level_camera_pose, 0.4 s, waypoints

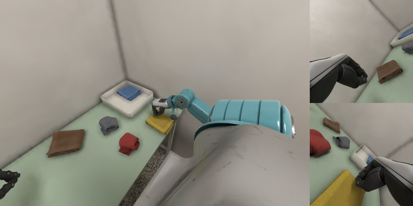R 10 495 423, -14 99 9, -82 -16 54, 0, tips 15 41 124, 22 50 126, 4 49 125. L -436 405 83, -26 85 46, 41 52 -74, 0, tips 14 -42 124, 22 -51 125, 4 -50 125. Base. Head -52 44. Camera 1369, 0 69 72, 100 0 0
R503624356486599509418484554000t500500500i500500500m500500500 L391601271474585546541552426000t500500500i500500500m500500500 B500500500 E500500

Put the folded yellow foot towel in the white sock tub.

R506633354491599506417489555000t500503499i500497499m500499499 Lt502498500i499503498m500501499
